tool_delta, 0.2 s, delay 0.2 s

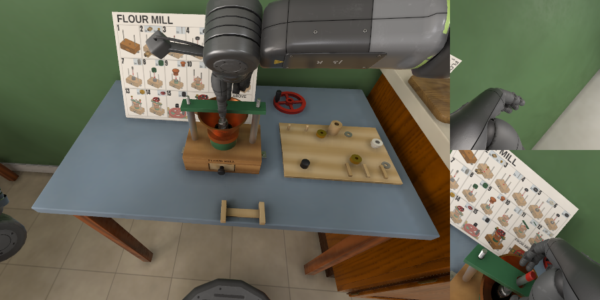R -5 307 376, -4 100 4, 8 -3 100, 46, tips 15 16 125, 24 77 125, 7 77 126, -10 41 64, -22 40 58. L -423 170 203, 0 -100 0, 20 0 -98, 96, tips 15 11 123, 21 -104 125, 4 -105 125, -12 -105 122, -28 -103 103. Base. Head 4 45. Camera 1292, 0 79 62, 100 1 0

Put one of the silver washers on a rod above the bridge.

R492500486500500500499t500500500i500499500m500499500r500499501l501500502 L500500500t500500500i500500500m500499500l500500501 B500500500
